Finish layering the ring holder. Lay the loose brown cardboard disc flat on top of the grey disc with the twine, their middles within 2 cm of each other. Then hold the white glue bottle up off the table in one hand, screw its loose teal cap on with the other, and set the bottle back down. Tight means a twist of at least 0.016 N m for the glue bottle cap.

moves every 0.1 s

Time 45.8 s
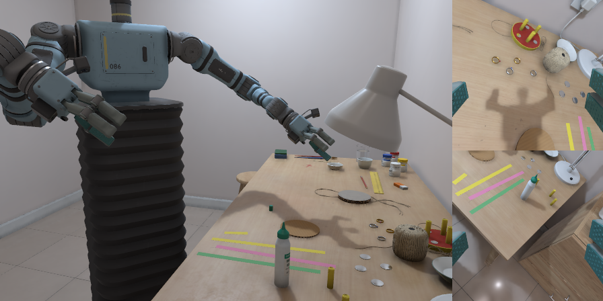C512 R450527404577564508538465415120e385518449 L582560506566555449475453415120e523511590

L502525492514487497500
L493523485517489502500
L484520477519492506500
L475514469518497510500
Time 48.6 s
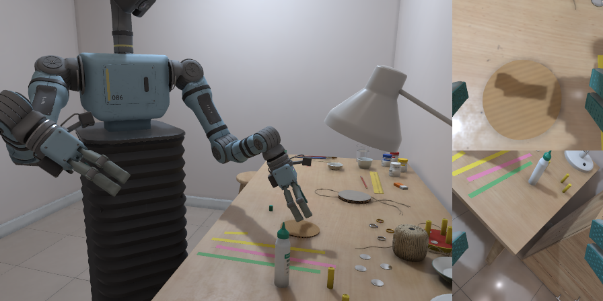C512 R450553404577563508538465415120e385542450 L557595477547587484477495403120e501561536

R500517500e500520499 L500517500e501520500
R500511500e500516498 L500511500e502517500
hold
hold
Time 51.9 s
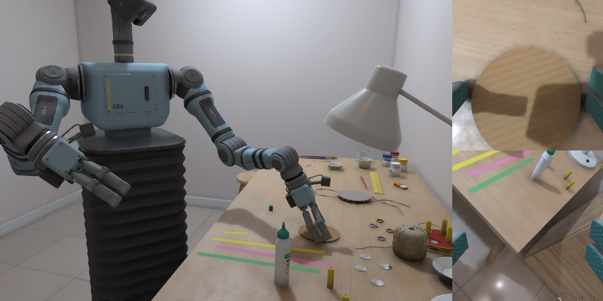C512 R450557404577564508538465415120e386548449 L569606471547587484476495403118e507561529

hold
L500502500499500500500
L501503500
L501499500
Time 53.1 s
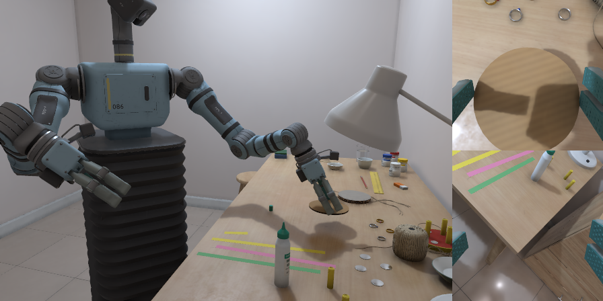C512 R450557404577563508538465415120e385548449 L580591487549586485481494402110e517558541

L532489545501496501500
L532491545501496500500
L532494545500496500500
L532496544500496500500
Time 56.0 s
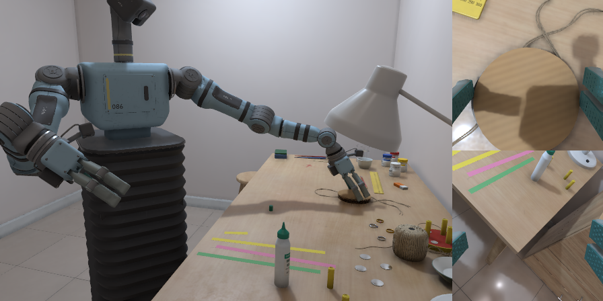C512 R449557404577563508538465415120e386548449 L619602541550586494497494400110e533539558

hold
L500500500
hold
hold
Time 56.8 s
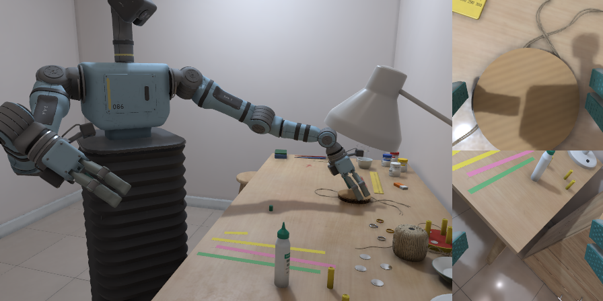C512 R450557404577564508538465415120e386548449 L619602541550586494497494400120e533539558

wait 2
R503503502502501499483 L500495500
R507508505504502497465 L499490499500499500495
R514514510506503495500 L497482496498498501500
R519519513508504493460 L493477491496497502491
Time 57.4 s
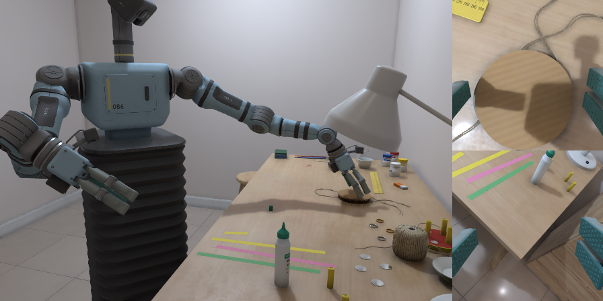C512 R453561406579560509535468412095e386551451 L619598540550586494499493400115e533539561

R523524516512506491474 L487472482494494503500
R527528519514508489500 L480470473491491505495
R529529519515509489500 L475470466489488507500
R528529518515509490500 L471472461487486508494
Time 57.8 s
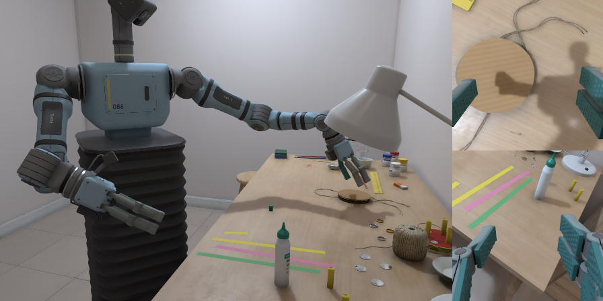C512 R464572413588546511522482404069e389559460 L611586530546588490512482402105e533537567

R525527517514509492500 L469475457486485509500
R521523515512508494500 L468477455486484510494
R515516511509506495500 L468478455486484510500
R510511507506505497500 L468480454487484509495
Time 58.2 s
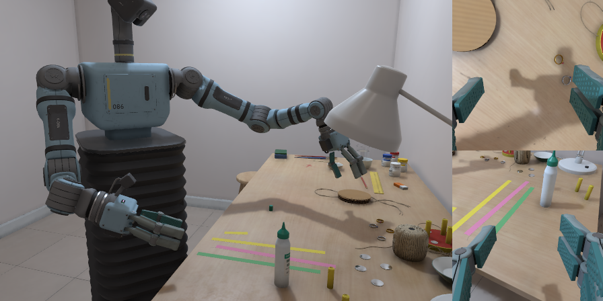C512 R473581420593535509510497401069e393564468 L598576511539590482537467413094e533539562

R505505503503503499500 L467481454487484510500
R501502501 L467482453487484510494
L466484452488484510500
L466485451488484511494
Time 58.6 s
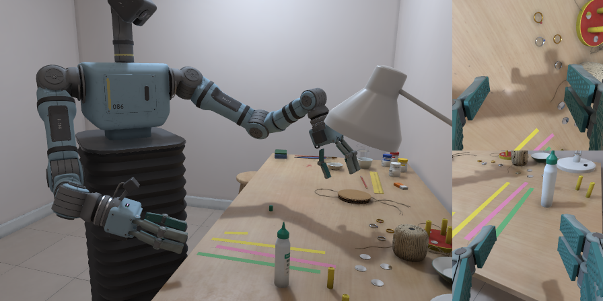C512 R475583420594534507508500400069e393565470 L584569492532591475560460431083e531542548

L466486452488484511500
L466488452489484511496
L466490452489484510500
L465491452489484510497
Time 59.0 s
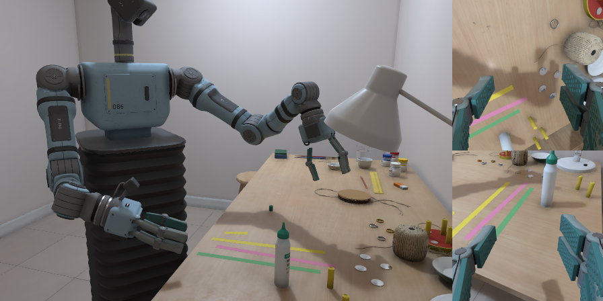C512 R475583420594535507507500400069e393565470 L570564472526591467580461455073e525544531

L465492452490484511500
L466494453491485511500
L466495452490484511500
L467497453491484510500
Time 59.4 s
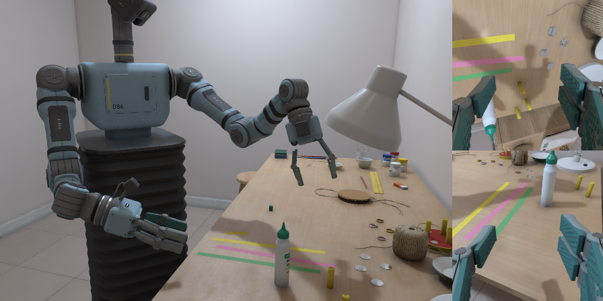C512 R475583420594535507507500400069e393565470 L556561452520590461594471481070e516543516

L466499453491485511500
L466501453491485511500
L466503453491484511500
L467505454491485510500
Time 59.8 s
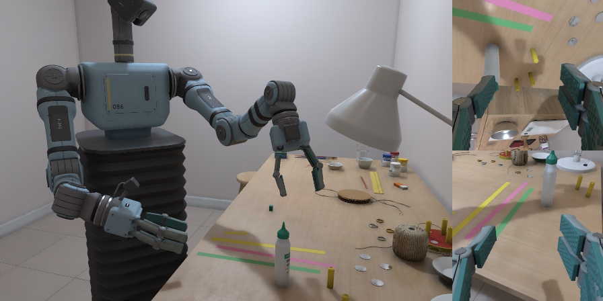C512 R475583420594535507507500400069e393565470 L541562432516588455599486507070e505539503

L470506459492487509500
L475507465493488508500
L482506475495491506500
L489504484496495504500
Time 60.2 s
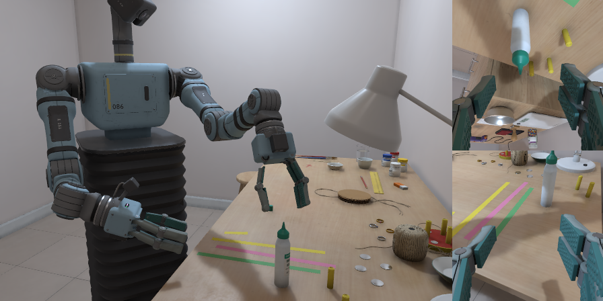C512 R475583420594534507507500400069e393565470 L530564417514586450597498525070e497535496

L496502493
hold
hold
hold
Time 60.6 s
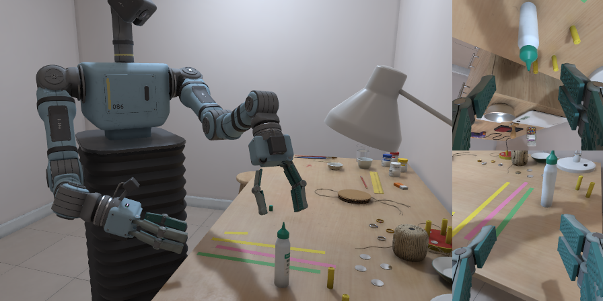C512 R475583420594534507508500400069e393565470 L529565415514585449597500526070e496535496

hold
L500505500
L500511499500499500497
L501520497
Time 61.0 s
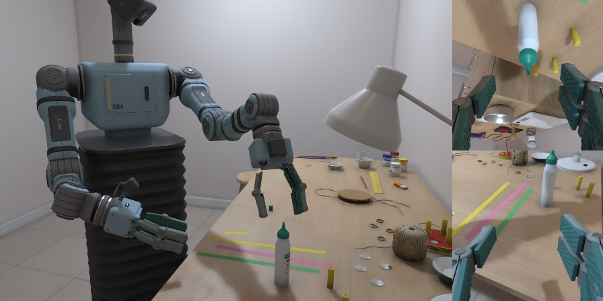C512 R475583420594534507508500400069e393565470 L529567415514585449596500526069e496535496

L502526496500500500490
L502527497
L502525497500500500495
L501522497
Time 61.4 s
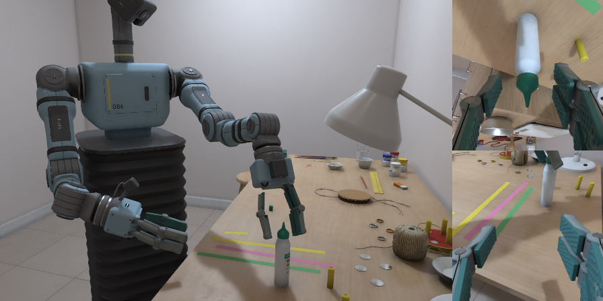C512 R475583420594535507508500400069e393565470 L530579413513585449597500526055e496535496

L501517497
L500512498
L500508499499500500472
L500504500
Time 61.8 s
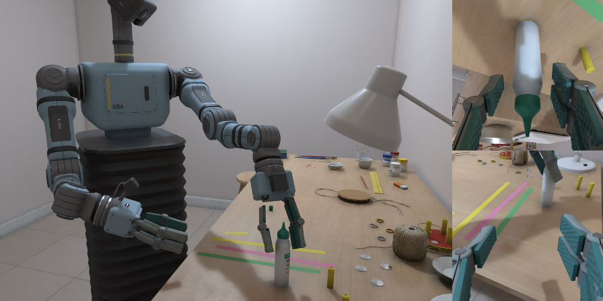C512 R475583420594534507508500400069e393565470 L530584412513585449597501526047e496534496

hold
hold
L500499500
R502501500 L500496500500500499496
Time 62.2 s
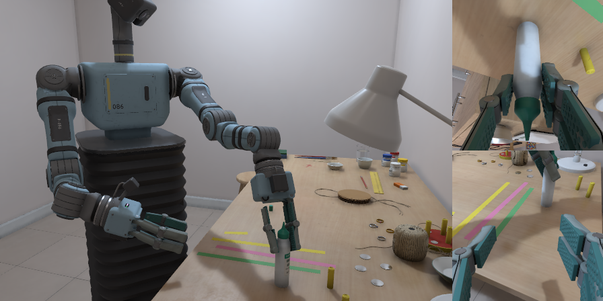C512 R475583420594534507508500400069e393565470 L530584412514585449596501526030e496535496

R504502500 L500492500
R506503501 L498486501500501500500
R506504501500500499500 L495481501500502500500
R505504501 L487481504500506500500
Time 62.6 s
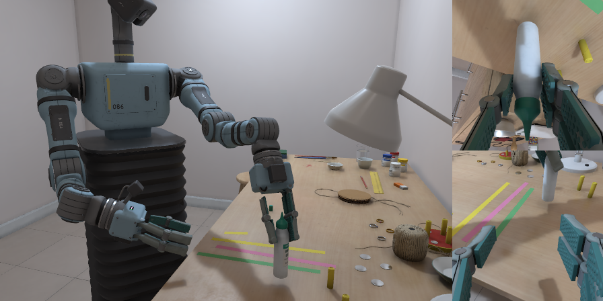C512 R477585421594534507508500400069e395565470 L529578412513584448597500524030e496536496

R504503500500500500500 L479483506501511500500
L468489509501517501500
L460494512500521501500
R500500501 L454497514500523501500
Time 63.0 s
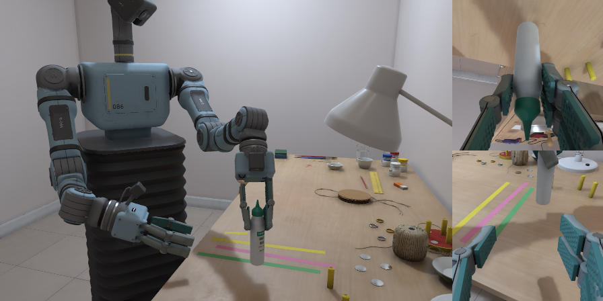C512 R478585420594534508508500400069e396564469 L515574417500584446600499500030e492544499

L453498514501524501500
L457499512501522501500
L463499510501519501500
L472499508501515501500
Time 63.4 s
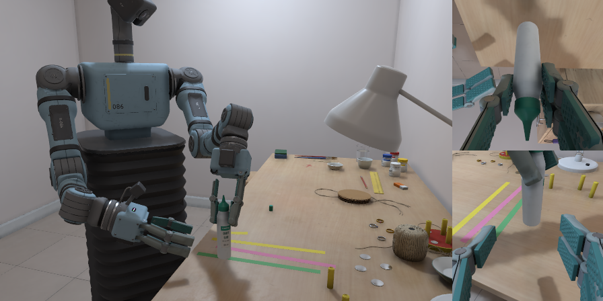C512 R478585421594534507508500400069e396564469 L498573421485585449596500471030e485550501

L482499506500510500500
L491500503500505500500
hold
hold
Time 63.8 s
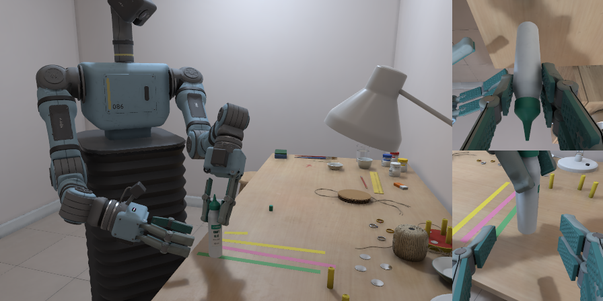C512 R478585421594534507508500400069e396564469 L495573422482585450594500465030e484550501

hold
R504500500
R509501501500500500496
R517502502
R522502502499500499490
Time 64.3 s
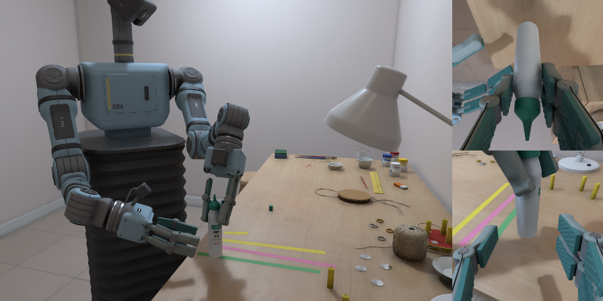C512 R482586421594534508508500400065e399563469 L495573422482585450594500465030e484550501

R523502502
R521501502500500500496
R520500502
R517500501
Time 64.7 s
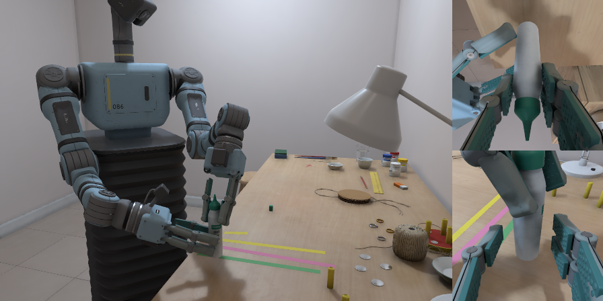C512 R491587422594533508509500400055e405558467 L495573422482585450594500465030e484550501

R513500501
R508500501
hold
hold
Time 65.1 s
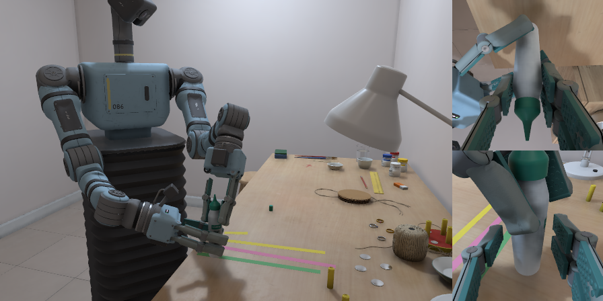C512 R495587422594533508508500400055e408555466 L495573422482585450594500465030e484550501

hold
R500500500500500500472
hold
hold
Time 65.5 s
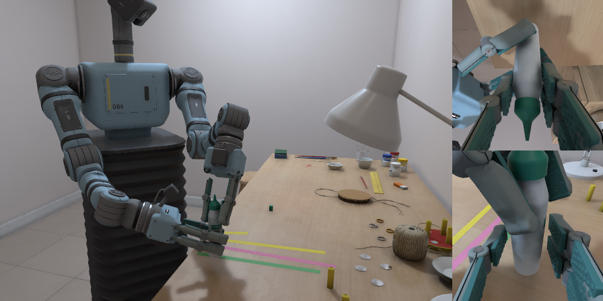C512 R495587422594533508508500400037e408555466 L495573422482585450594500465030e484550501

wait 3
R500499500500500500497
R500499500500500500497
R500499500499500500497
hold
R500500500500500500500
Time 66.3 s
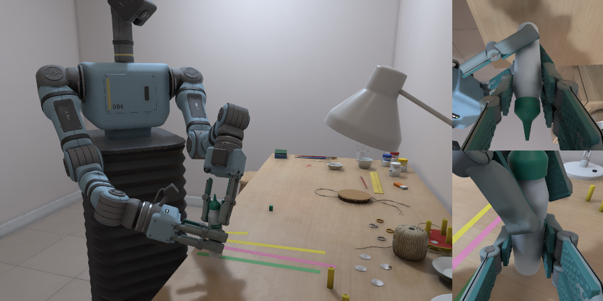C512 R495587422594533508508499400029e408556466 L495573422482585450594500465030e484550501

hold
hold
L500500500500500500525
hold
hold
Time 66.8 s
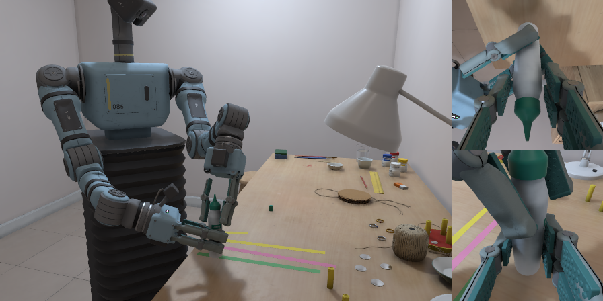C512 R495587422594533508508499400029e408555466 L495573422482585450594500465045e484550501

hold
hold
hold
R500497501 L500497501
R500491501e500492501 L500491501e501492500
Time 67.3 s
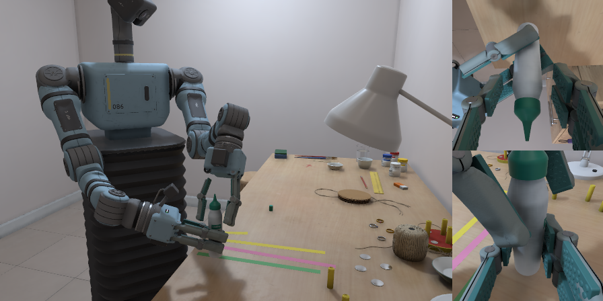C512 R495586422594533508508499400029e408556466 L495573422482585450594500465055e484550501

R500484500e500483500 L500484500e500483500
R500480500e500479500 L499481500e500479500
R499485501e500484500 L499486501e500485501
Re500492500
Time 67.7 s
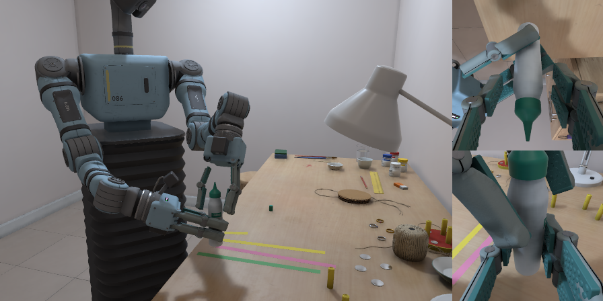C512 R495579422594533508508499400029e408548466 L495566422482585450594500465055e484543501

R500499500 L500499500
hold
hold
hold
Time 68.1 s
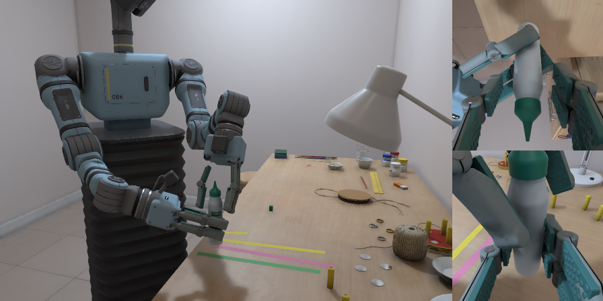C512 R495579422594533508508499400029e408548466 L495566422482585450594500465055e484543501

L500494501
R499499500 L501488503
R496501499499499502500 L502481505
R493503497497498504500 L503477506500499501497
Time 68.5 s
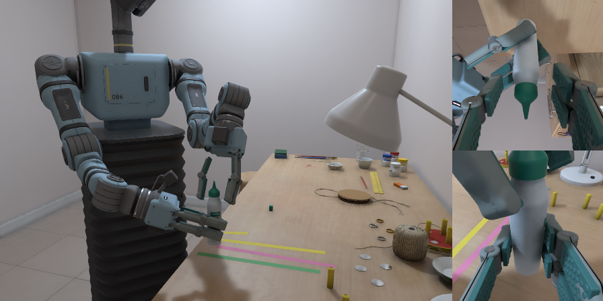C512 R494579422593535508509499400029e408548466 L495560424482585450594500465055e484542500

R488504494495497507500 L506478509502495503500
R482507492494496511500 L511483513504489506500
R478509490493495515500 L516496518506481510500
R476510489492495517500 L521508522508475513500
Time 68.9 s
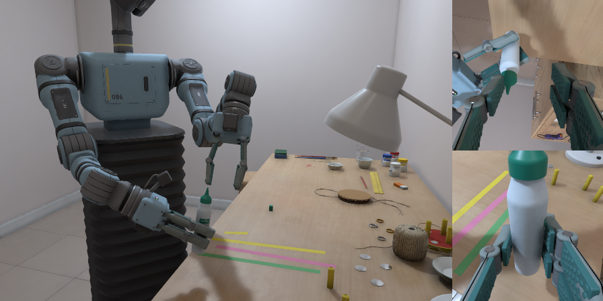C512 R486583418585552510517491402029e406547464 L501555430483586451598512486052e488541501

R477509489492496516500 L525519525509470515500
R480508491494497514500 L527525528510467515496
R486506494495498511500 L526526531511465515500
R491504496497499507500 L525525532511464515495
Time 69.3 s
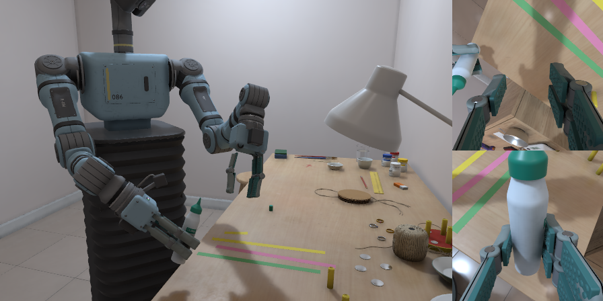C512 R479586415574567508522486403029e405546462 L512565442486589456588532536046e496547510

R496501498 L524524533510464514500
L523523535510464513500
R500499500500500501500 L521521536510465513500
L520520537510464512496
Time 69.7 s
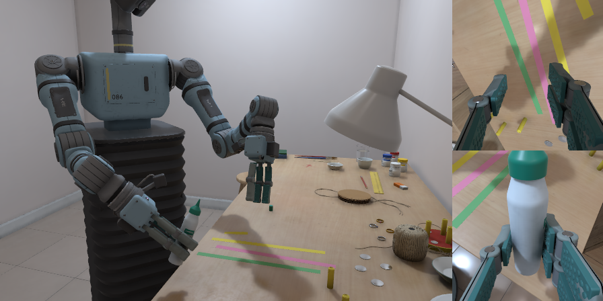C512 R478586414573568508523487404029e405545461 L521575457489592462549538578044e502553522

R500500501 L519519538511463511500
L518518539511463511500
L517515540510463510500
L516514541510462509500
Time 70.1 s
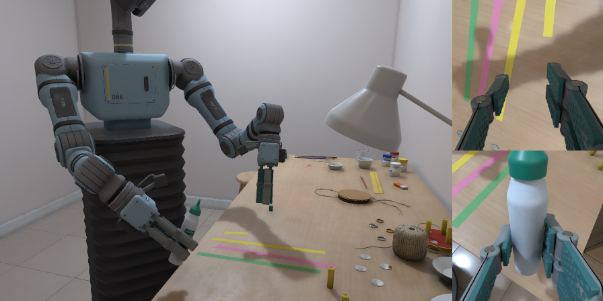C512 R478586414572568508523487404029e405545461 L529582474493596471495528596042e508556536

L514512541510462507500
L513511542511462507497
L511509542511462506500
L510508542510462505500
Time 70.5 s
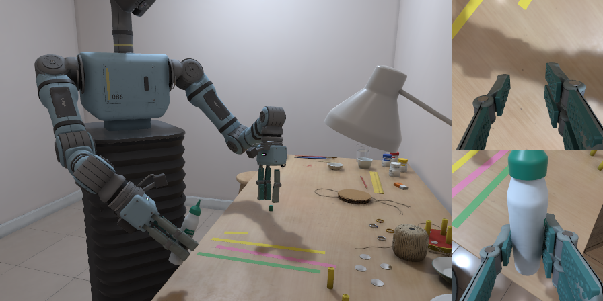C512 R478586414572568508523487404029e405545461 L534586491497598483441512580039e514555550

L509506542510462503500
L508505541510462502500
L506507537510465502500
L505509532508471501500
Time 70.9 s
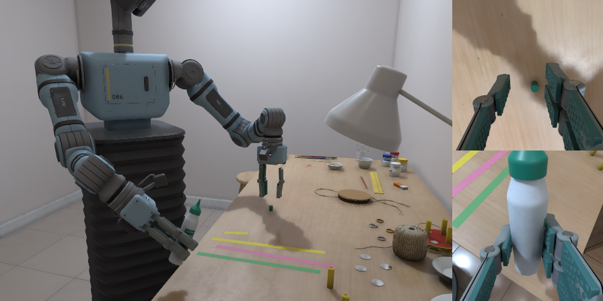C512 R478586414572568508523487404029e405545461 L537589507500600495409502541039e518552563

L503512523506479500500
L502514515504486500500
L501513507503493500500
L500510503
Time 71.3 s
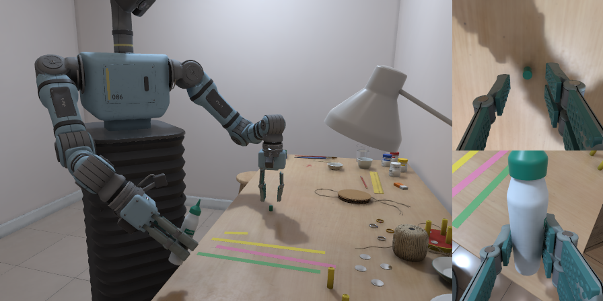C512 R478586414572569508523487404029e405545461 L538595513500600500403500524039e517552568

L499505500
hold
hold
hold
L501502501499500500496
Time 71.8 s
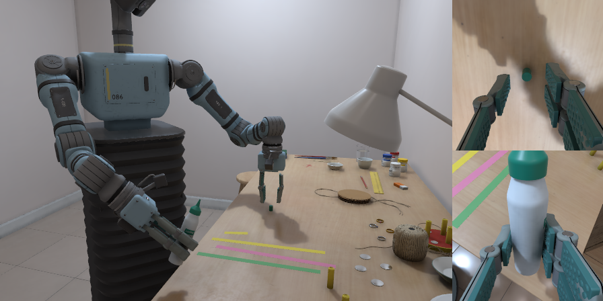C512 R478586414572569508523487404029e405545461 L538596513500600500403500524039e516553567

L501505501499500500493
L501508501
L501511501
L500511501
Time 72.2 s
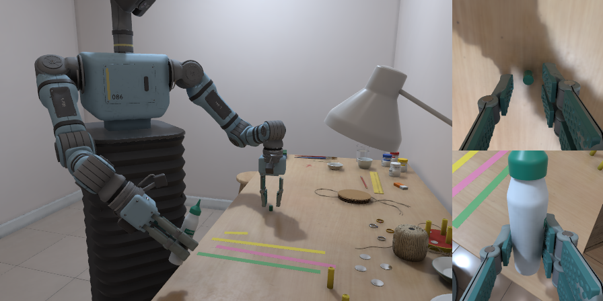C512 R478586414572569508523487404029e405545461 L538600513500600500403500524032e516553568

L500510501
L500507500
L500505500500500500477
hold
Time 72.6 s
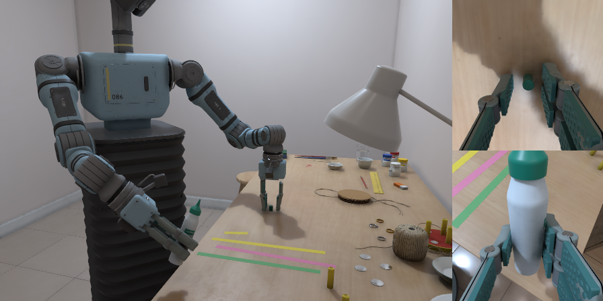C512 R478586414572569508523487404029e405545461 L538603514500600500403500524028e514554568

hold
hold
L500499500
L500496500
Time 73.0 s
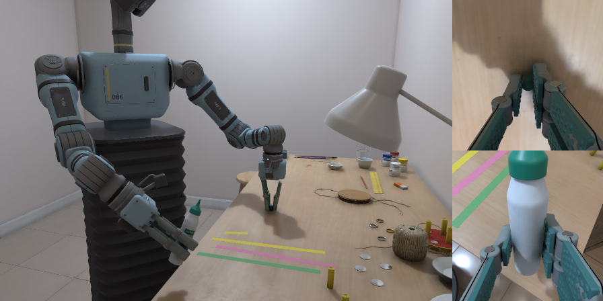C512 R478586414572569508523487404029e405545461 L538603514500600500403500524012e514554568

L500491499499500500497
L500484496499499501505
L500478491498499502500
L501476481497497503500
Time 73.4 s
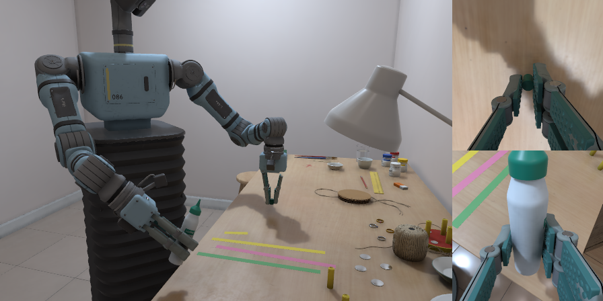C512 R478586414572569508523487404029e405545461 L539595511499600498403499523012e517552567

L501475469495496504500
L500478456493495506500
L498480446491495507500
L494482443491496507500
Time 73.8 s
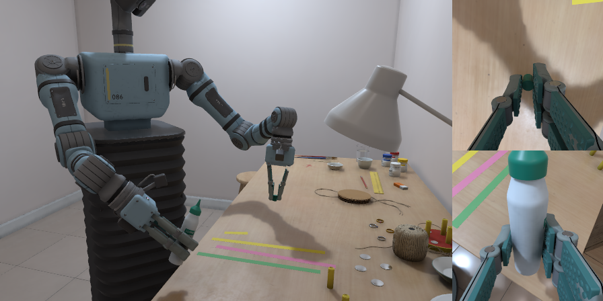C512 R478586414572569507523487404029e405545462 L538586491489599488402491517011e518552550

L491482443491497506500
L487481444492498506500
L484480445493500506500
L480478446493502506500
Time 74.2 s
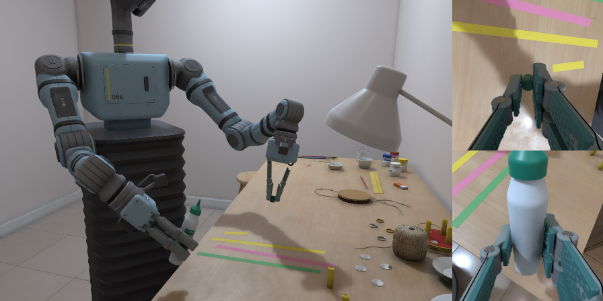C512 R478586414572569507523487404029e405545462 L532578468479595478403483517011e514548529

L477477448493503506500
L474476451494504505500
L471474452495506504500
L468473454496507504500
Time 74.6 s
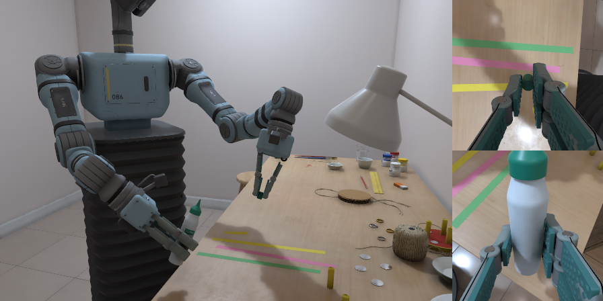C512 R478586414572569507523487404029e405545462 L521567447470592474406477526011e509539511

L465473458496507503500
L463473462496508502500
L460473464497510501500
L460476468498510500500
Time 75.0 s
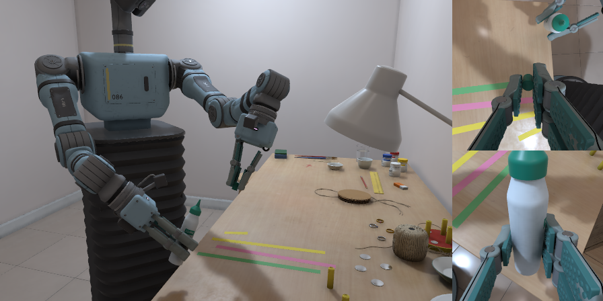C512 R478586414572569507523487404029e405545461 L505556431464590476411475539011e501526497

L461481473498509500500
L467489479498507500500
L474497485498505499500
L484502491499503499500
